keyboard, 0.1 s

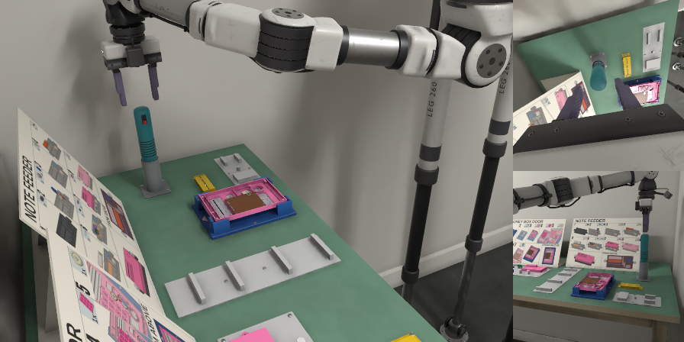R -269 348 982, 0 100 0, 91 0 41, 58. Base. Camera 581, -2 48 88, 100 5 0

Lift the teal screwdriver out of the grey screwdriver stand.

> d1 f9
